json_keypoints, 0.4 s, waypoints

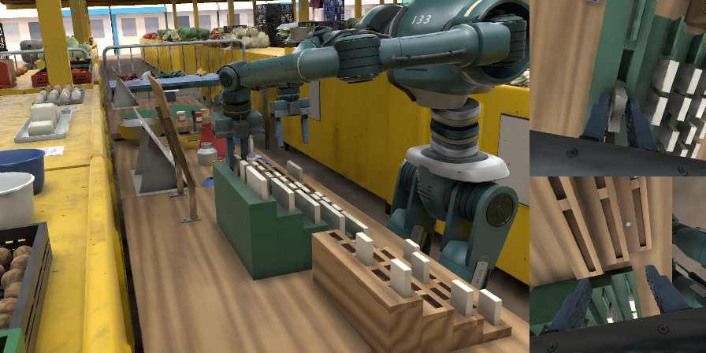R 309 -288 181, 0 17 -98, -100 0 0, 66. L 538 -62 201, 0 -17 -98, -100 0 0, 21. Base. Camera 822 1102 516, -28 -92 -29, -95 30 -5
{"right": {"points": [309.5, -309.1, 299.2, 352.4, -288.2, 180.9, 266.1, -288.2, 181.1]}, "left": {"points": [537.6, -40.7, 319.1, 517.0, -61.7, 200.9, 558.4, -61.6, 201.0]}, "base": [0.0, 0.0, 0.000]}

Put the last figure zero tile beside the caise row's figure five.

{"right": {"points": [309.5, -308.8, 299.3, 352.3, -287.9, 181.0, 266.0, -287.9, 181.3]}, "left": {"points": [537.4, -40.7, 325.8, 514.8, -61.7, 207.6, 560.6, -61.7, 207.7]}}
